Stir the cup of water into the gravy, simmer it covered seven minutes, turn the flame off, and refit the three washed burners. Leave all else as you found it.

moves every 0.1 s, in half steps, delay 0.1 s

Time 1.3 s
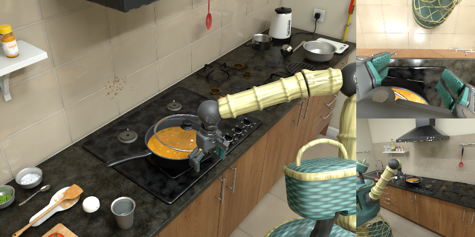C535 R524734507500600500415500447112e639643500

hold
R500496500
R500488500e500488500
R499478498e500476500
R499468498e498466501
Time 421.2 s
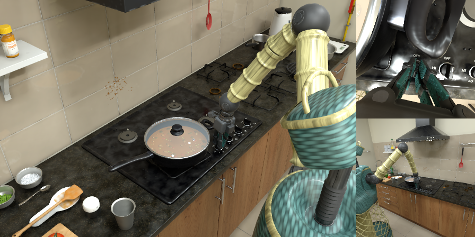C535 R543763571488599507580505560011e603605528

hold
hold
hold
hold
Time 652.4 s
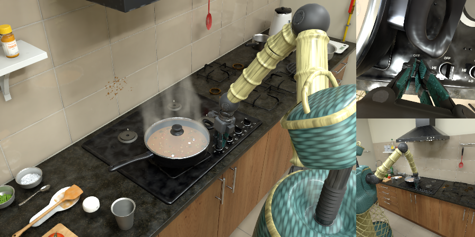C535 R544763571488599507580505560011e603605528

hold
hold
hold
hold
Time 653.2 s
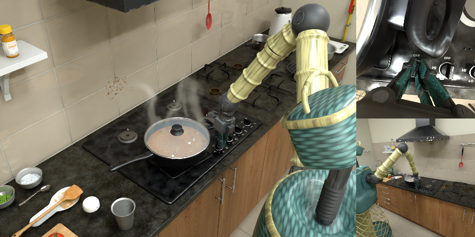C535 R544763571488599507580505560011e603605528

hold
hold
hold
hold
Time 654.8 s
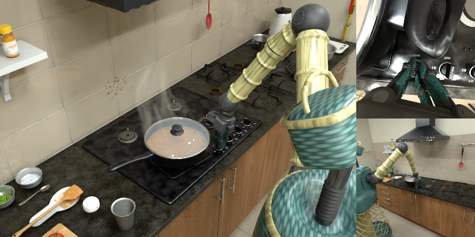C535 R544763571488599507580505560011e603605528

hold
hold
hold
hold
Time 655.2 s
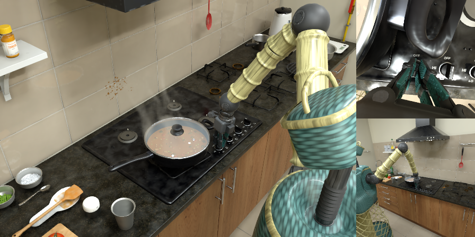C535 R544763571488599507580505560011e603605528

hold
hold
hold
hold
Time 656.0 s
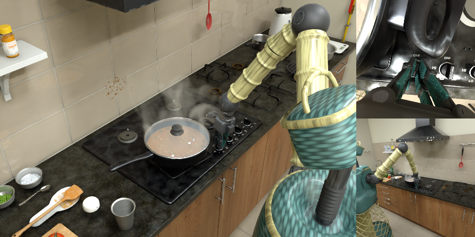C535 R544763571488599507580505560011e603605528

hold
hold
hold
hold
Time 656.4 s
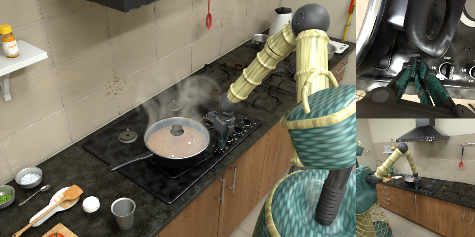C535 R544763571488599507580505560011e603605528

hold
hold
hold
hold
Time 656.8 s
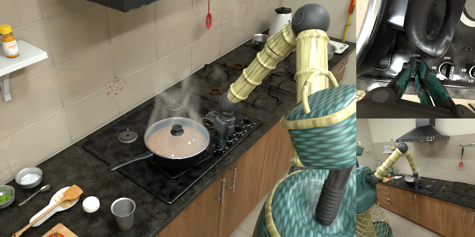C535 R544763571488599507580505560011e603605528

hold
hold
hold
hold
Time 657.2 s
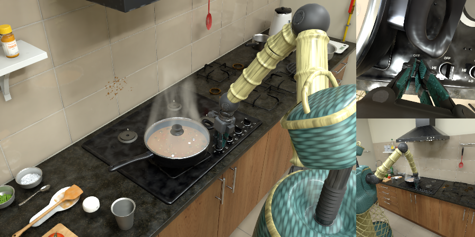C535 R544763571488599507580505560011e603605528

hold
hold
hold
hold
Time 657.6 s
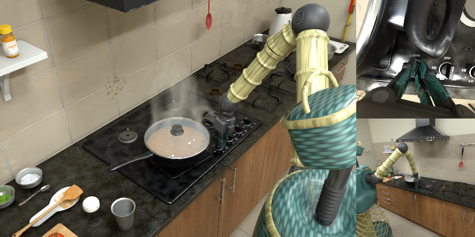C535 R544763571488599507580505560011e603605528

hold
hold
hold
hold
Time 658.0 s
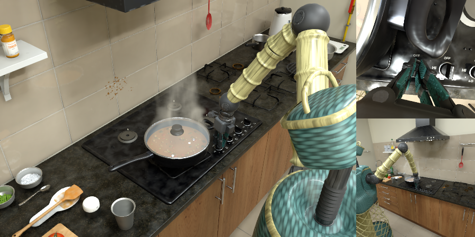C535 R544763571488599507580505560011e603605528

hold
hold
hold
hold
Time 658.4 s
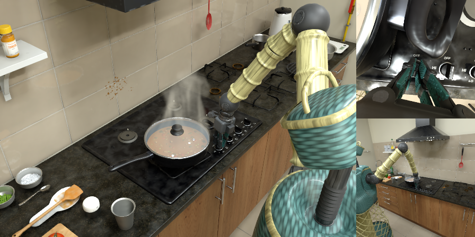C535 R544763571488599507580505560011e603605528

hold
hold
hold
hold
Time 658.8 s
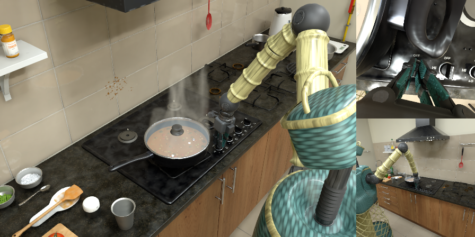C535 R544763571488599507580505560011e603605528

hold
hold
hold
hold
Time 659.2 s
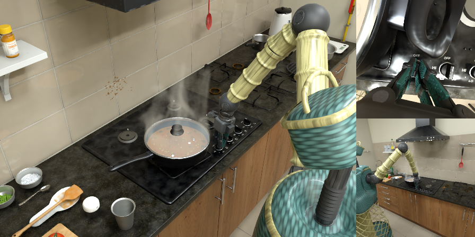C535 R544763571488599507580505560011e603605528

hold
hold
hold
hold
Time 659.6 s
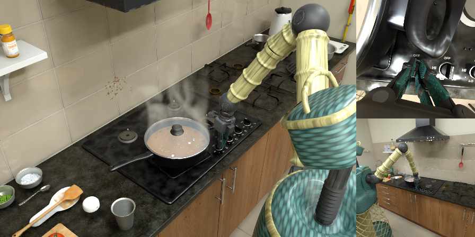C535 R544763571488599507580505560011e603605528

hold
hold
hold
hold
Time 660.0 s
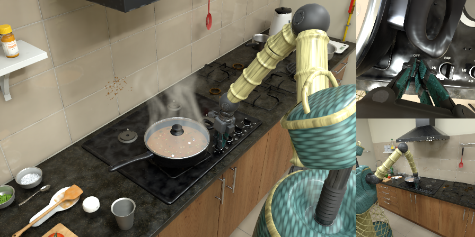C535 R544763571488599507580505560011e603605528

hold
hold
hold
hold
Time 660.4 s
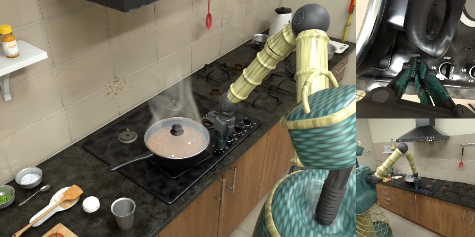C535 R544763571488599507580505560011e603605528

hold
hold
hold
hold
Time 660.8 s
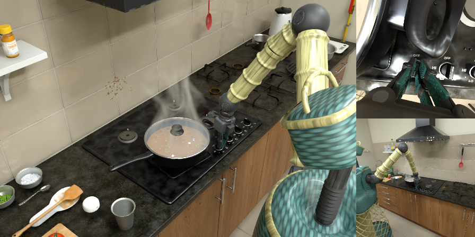C535 R544763571488599507580505560011e603605528

hold
hold
hold
hold
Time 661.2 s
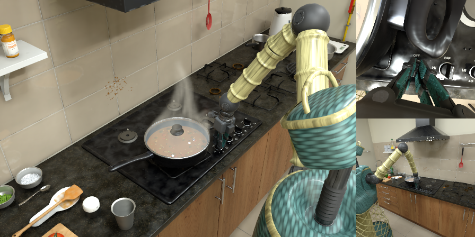C535 R544763571488599507580505560011e603605528

hold
hold
hold
hold
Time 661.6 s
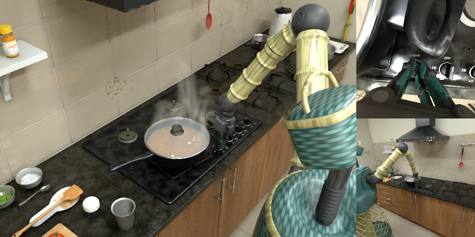C535 R544763571488599507580505560011e603605528

hold
hold
hold
hold
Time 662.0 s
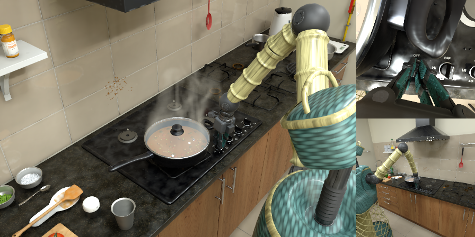C535 R544763571488599507580505560011e603605528

hold
hold
hold
hold
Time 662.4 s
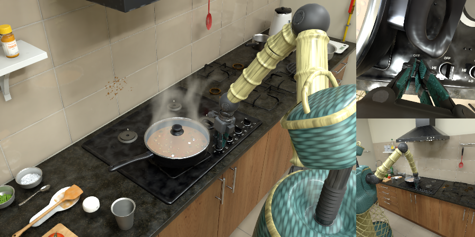C535 R544763571488599507580505560011e603605528

hold
hold
hold
hold
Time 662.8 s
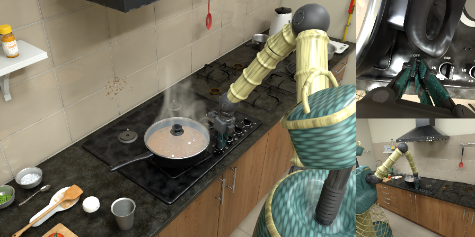C535 R544763571488599507580505560011e603605528

hold
hold
hold
hold
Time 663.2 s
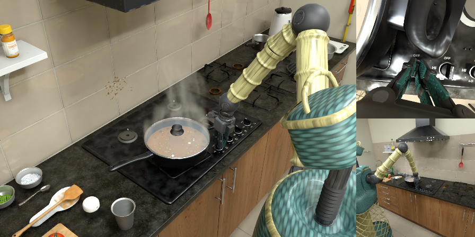C535 R544763571488599507580505560011e603605528

hold
hold
hold
hold
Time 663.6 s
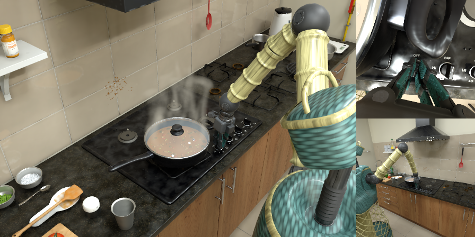C535 R544763571488599507580505560011e603605528

hold
hold
hold
hold
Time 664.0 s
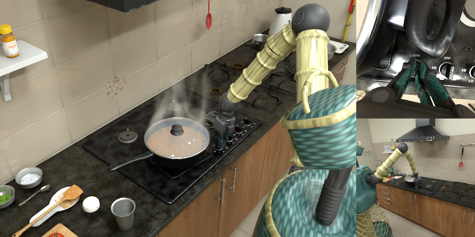C535 R544763571488599507580505560011e603605528

hold
hold
hold
hold
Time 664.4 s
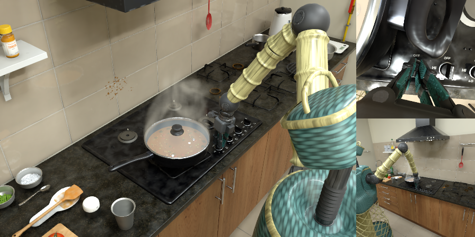C535 R544763571488599507580505560011e603605528

hold
hold
hold
hold
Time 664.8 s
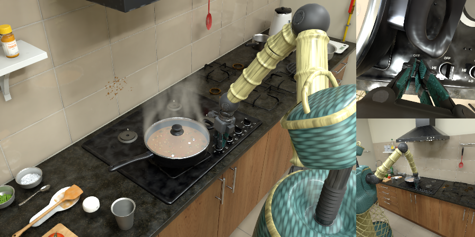C535 R544763571488599507580505560011e603605528

hold
hold
hold
hold
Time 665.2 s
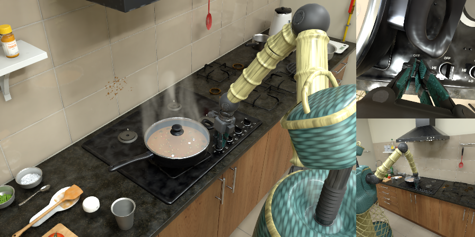C535 R544763571488599507580505560011e603605528

hold
hold
hold
hold
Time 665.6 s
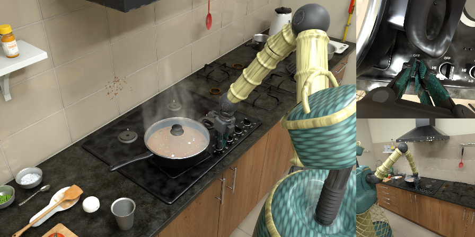C535 R544763571488599507580505560011e603605528

hold
hold
hold
hold
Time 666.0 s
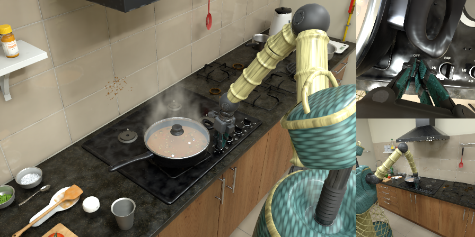C535 R544763571488599507580505560011e603605528

hold
hold
hold
hold
